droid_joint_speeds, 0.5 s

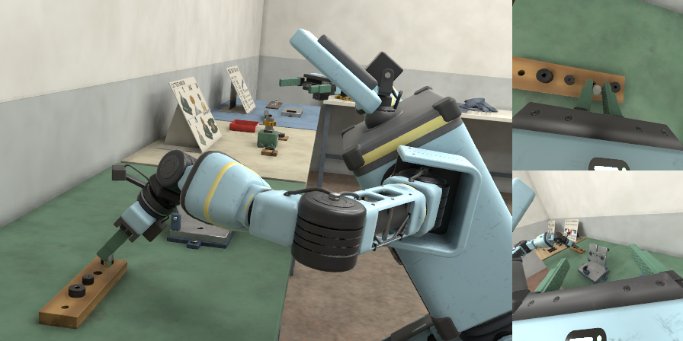R joints 123 115 -52 135 -24 34 -36, 363 -312 345, 68 73 -7, 73 -68 4, 110. L joints 129 66 -90 105 -114 62 45, 638 371 66, 64 -1 -77, -1 -100 0, 19. Torso joints 284. Base. Camera 264 1355 473, 11 -97 -22, -99 -14 9

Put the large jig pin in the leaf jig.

[0.01, 0.01, -0.05, 0.01, 0.00, -0.01, -0.03, 0.00, 0.03, -0.10, 0.02, 0.52, -0.07, 0.13, 0.25, 1.00, 0.009, 0.000, 0.000, 0.000]
